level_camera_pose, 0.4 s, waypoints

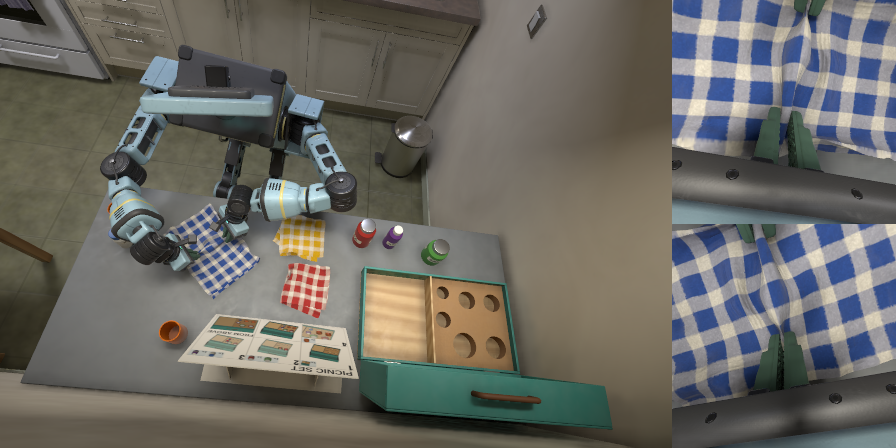R -331 1092 376, 31 92 25, 60 1 -80, 3. L -236 1093 448, -31 92 -23, -60 -1 80, 10. Base. Camera 1111, 12 90 43, 99 -13 0
R417773344531592525560501420003 L441773362469592477440499580010 B500500500

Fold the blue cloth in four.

R417766344531592524560501420004 L441766362469592478440499580005
